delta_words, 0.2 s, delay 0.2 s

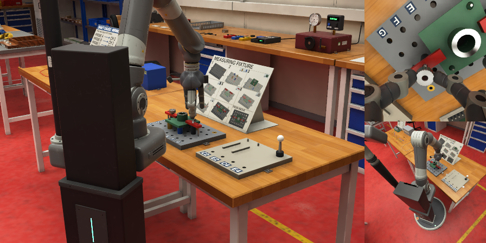R 29 556 1786, 0 100 0, 11 0 99, 23, tips 0 -25 175, 30 94 177, 0 21 178, -30 98 175. Base. Camera 674, -1 32 95, 100 3 0

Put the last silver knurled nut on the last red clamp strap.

R down 14 away 1 close 15t500514495i500500500m500477491r500496501 B500500500
